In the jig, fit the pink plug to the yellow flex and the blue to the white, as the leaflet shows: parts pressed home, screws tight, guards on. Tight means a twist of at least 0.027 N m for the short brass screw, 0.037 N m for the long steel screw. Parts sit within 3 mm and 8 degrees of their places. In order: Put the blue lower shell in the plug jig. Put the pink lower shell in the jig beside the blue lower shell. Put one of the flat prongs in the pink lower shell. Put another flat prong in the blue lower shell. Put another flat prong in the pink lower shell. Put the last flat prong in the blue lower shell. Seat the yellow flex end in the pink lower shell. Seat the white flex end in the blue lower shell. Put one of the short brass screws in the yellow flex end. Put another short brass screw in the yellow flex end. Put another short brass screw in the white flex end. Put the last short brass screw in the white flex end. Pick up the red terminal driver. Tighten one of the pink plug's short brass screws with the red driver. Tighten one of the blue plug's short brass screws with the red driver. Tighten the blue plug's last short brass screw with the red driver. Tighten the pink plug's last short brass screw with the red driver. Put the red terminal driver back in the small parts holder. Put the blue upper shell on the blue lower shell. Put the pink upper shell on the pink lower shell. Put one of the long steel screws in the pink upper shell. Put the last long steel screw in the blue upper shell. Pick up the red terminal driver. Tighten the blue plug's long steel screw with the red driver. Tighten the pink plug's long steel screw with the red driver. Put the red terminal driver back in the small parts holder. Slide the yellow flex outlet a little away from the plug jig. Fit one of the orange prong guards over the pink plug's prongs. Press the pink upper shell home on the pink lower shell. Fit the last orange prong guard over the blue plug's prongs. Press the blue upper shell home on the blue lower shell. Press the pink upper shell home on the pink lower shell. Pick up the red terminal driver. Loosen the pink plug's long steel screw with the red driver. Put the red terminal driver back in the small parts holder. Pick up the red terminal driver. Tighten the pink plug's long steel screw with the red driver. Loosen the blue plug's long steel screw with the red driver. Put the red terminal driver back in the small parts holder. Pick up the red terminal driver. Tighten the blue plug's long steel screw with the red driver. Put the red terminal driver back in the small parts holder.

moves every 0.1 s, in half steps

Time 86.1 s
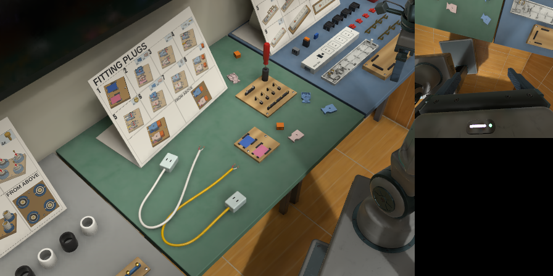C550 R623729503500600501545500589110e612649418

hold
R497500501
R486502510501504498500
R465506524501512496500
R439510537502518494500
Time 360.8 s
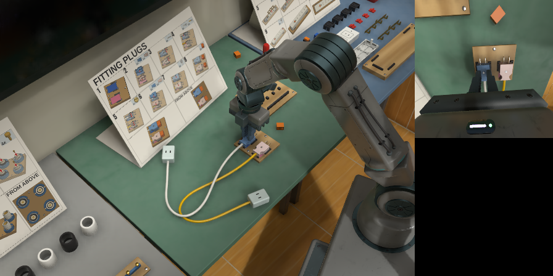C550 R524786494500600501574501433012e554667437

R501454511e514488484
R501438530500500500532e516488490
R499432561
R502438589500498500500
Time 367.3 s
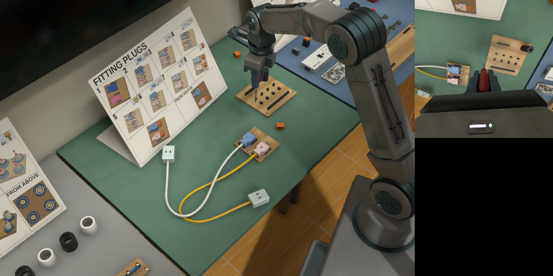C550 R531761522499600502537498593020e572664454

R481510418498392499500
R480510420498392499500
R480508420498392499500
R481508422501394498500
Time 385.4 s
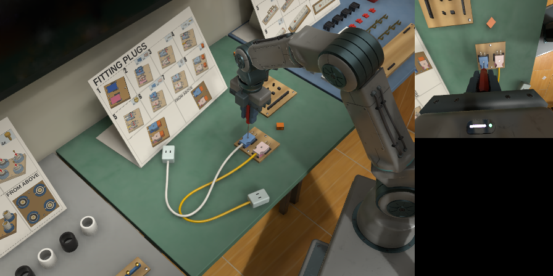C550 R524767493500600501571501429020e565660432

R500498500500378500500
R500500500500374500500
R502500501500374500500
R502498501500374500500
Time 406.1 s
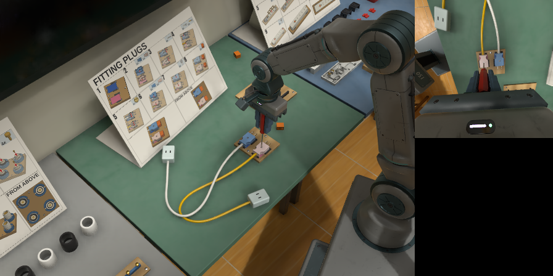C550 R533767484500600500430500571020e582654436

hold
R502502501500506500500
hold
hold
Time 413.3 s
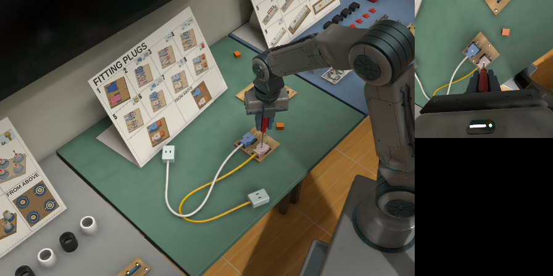C550 R533766484499600501597501523020e578654429

R499500502500374500500
R499498502500374500500
R499498502500374500500
R500500500500374500500
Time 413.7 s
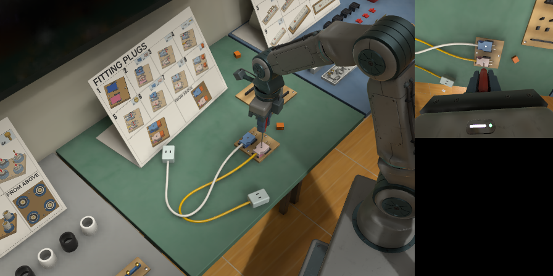C550 R533766484499600500543500590020e580654432

R500500500500374500500
R500502500501374498500
R500502500500382500500
R500504500500424500500
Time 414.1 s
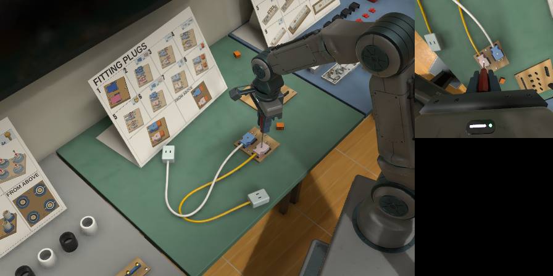C550 R533767484500600500458500591020e582654434

R500504500500470500500
R501504498
R502502494
R501502498500500500500
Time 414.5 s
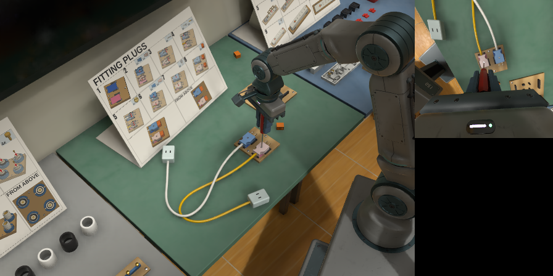C550 R533767484499600500446499584020e582654434

R499502502
R499502504498510499500
R500502500500518500500
R500502500500514500500
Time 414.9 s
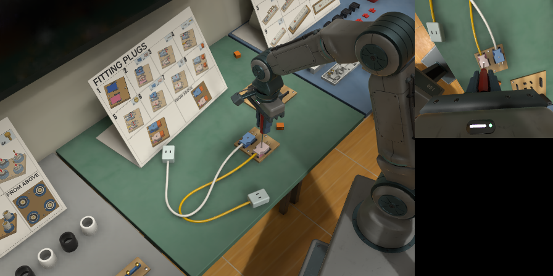C550 R533767484500600500451500587020e581654435

R500502500500506500500
hold
hold
hold
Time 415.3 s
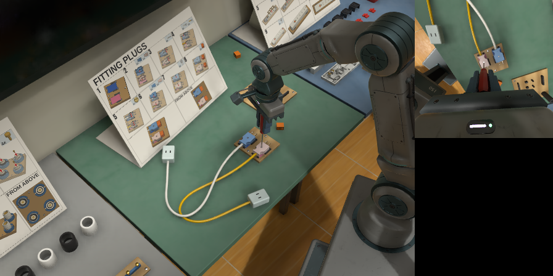C550 R533767484500600500453500588020e581654435

R500502500500550500500
R500502500500600500500
R500502500500624500500
R500502500500626500500
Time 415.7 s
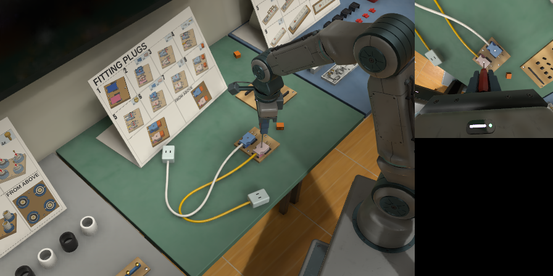C550 R533767484499600500506500600020e580654433

R500502500502628501500
R500502500502628501500e485502482
R500502500500628500500
R499502502500628500500
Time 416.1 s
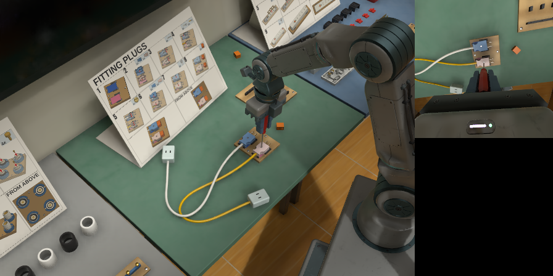C550 R533767484499600501575500566020e578654430

R500502500500628500500
R500502500502628501500
R500502500500626500500
R499502502500626500500
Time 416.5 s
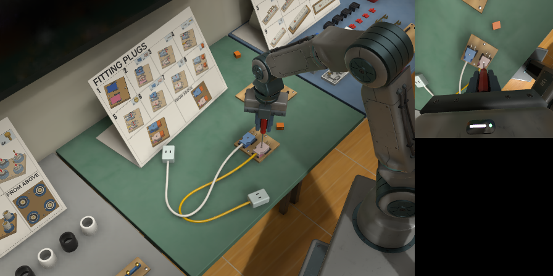C550 R533767484499600501596501471020e575655428

R499502502500628500500
R500502500501618498500
R500498500503568499500
R500494500502506501500
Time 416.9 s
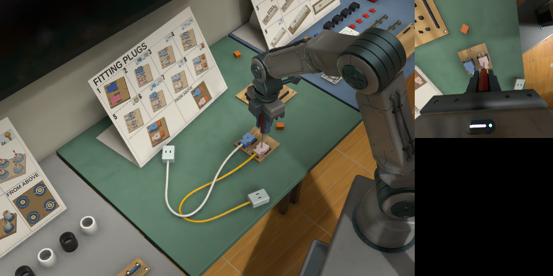C550 R533767484500600501551501414020e572656425

R502492501500442500500
R502494501500398500500
R500498500500378500500
R500500500500374500500
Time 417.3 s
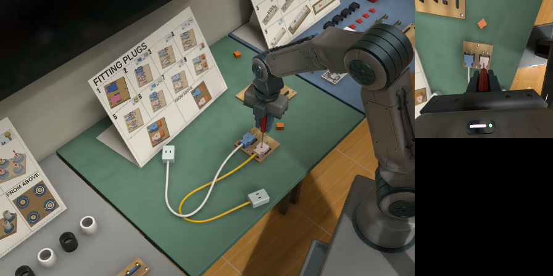C550 R533766484499600501590501457020e575655427

R500500500498374499500
R500500500500374500500
R500500500500374500500
R500500500500374500500
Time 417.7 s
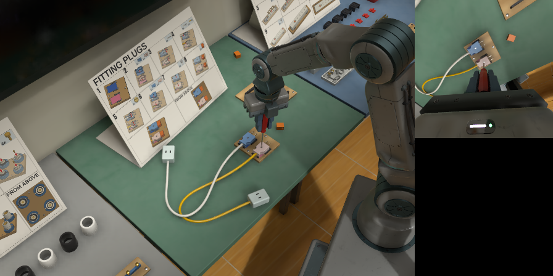C550 R533766484499600501590501544020e578654430

R499500502500374500500
R501498503500374500500
R499498502500374500500
R498500499500374500500
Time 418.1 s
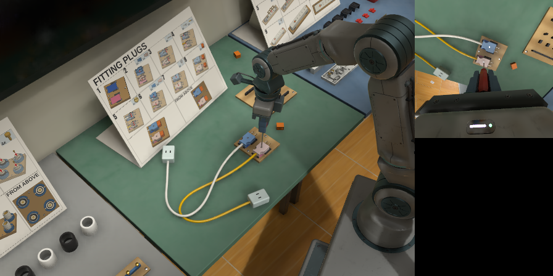C550 R533766484499600500522500598020e580654433

R500502500500374500500e503500505
R500502500500382500500
R500504500500424500500
R500504500500468500500
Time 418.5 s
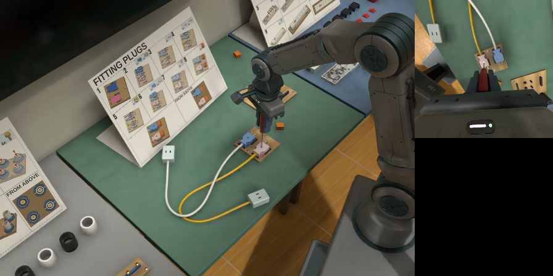C550 R533767484499600500448500586020e581654434

R501504496
R504502495
R503502499
R499502502500502500500
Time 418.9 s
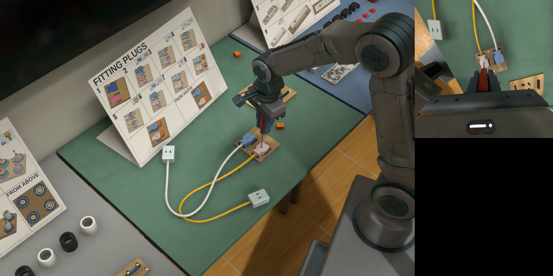C550 R533767484499600500446499584020e581654434

R499502504499510497500
R499502502501518498500
R500502500500514500500
hold
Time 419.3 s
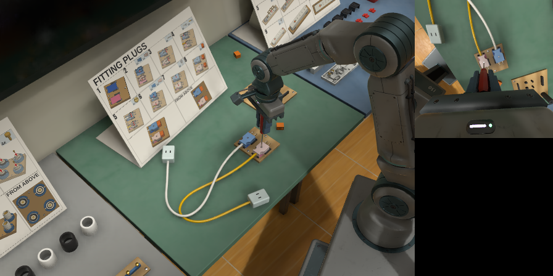C550 R533767484499600500453500588020e581654434

hold
R500502500500550500500
R500502500500600500500
R500502500500626500500
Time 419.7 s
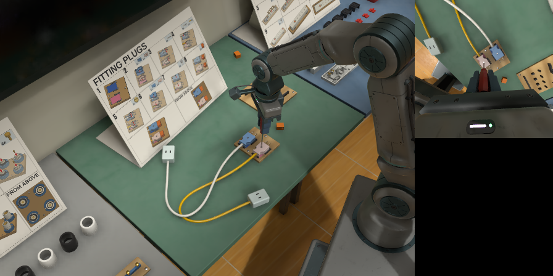C550 R533767484499600500484500599020e580654433

R500502500501628498500
R500502500500628500500
R500502500500628500500
R500502500500628500500
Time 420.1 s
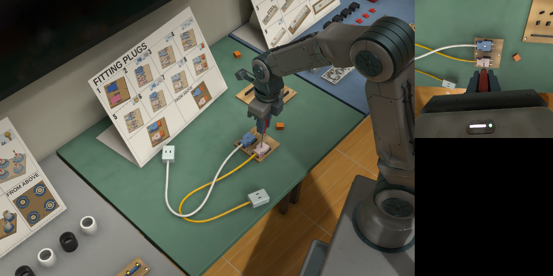C550 R533767484499600500568501574020e578654431

R500502500500626500500
R500502500500626500500
R500502500500628500500
R500502500501628498500e477506480
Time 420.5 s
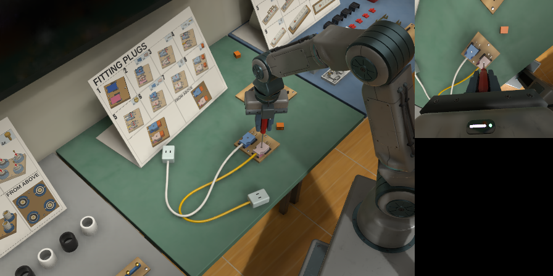C550 R533767484499600501600501493020e576655428

R500502500501626498500
R500502500500626500500
R500502500500618500500
R500498500
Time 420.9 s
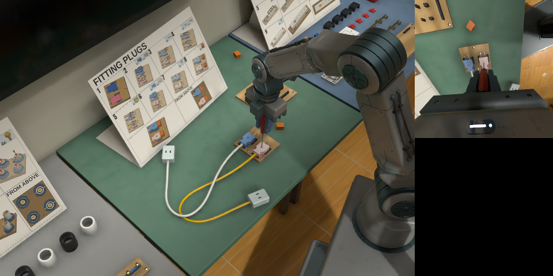C550 R533767484499600500559501419020e571656425

R500494500501506498500
R502492501500442500500
R500494500500398500500
R500498500500378500500
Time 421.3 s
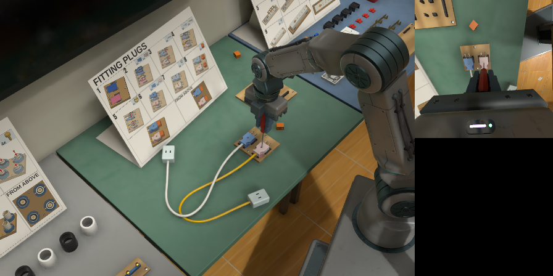C550 R533766484500600501572501430020e574655425

R500500500500376500500
R500500500500374500500
R500500500500374500500
R500500500498374499500
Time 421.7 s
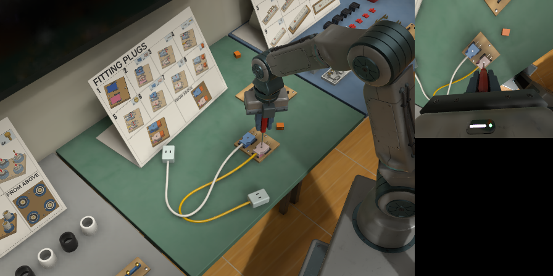C550 R533766484499600501597500523020e577654429

R502500501498374499500
R499498502500374500500
R500500500500374500500
R500500500500374500500
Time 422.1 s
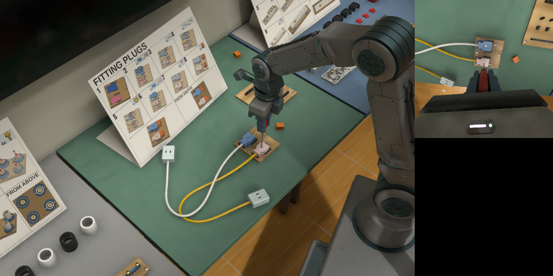C550 R533766484499600500543500590020e579654432

R499500502500374500500
R499500502500374500500
R498502499500382500500
R500504500500422500500
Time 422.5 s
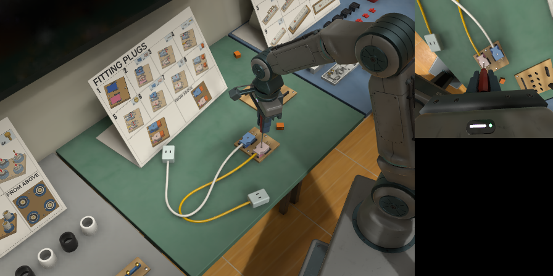C550 R533767484500600500458500591020e581654434

R500504500
R501504496
R504502495500500500500
R503502499
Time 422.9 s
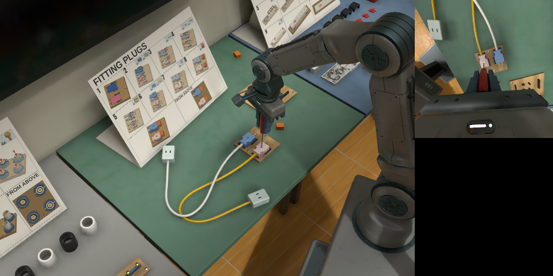C550 R533767484499600501446499584020e582654434

R499502504498502499500
R497504501498510499500
R500502500500518500500
hold
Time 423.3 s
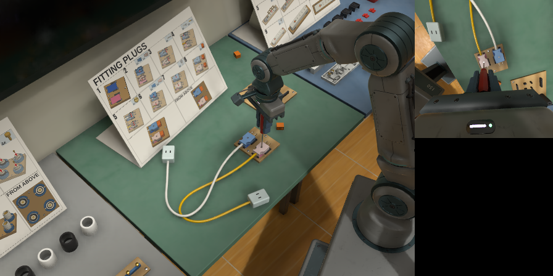C550 R533767484500600500451500587020e581654434

R500502500500506500500
hold
hold
R500502500500550500500e490500491
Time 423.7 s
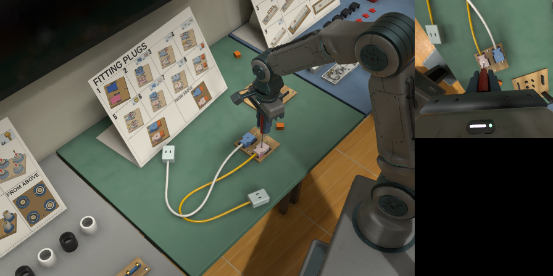C550 R533767484500600500453500588020e581654434

R500502500500600500500
R498502499500624500500
R500502500500626500500
R500502500500628500500
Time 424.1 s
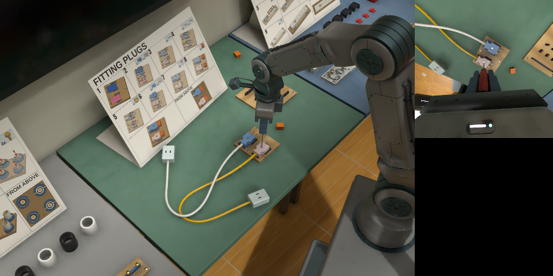C550 R533767484499600500528500596020e579654432

R500502500502628501500
R500502500502628501500
R499502502500628500500
R499502502500628500500
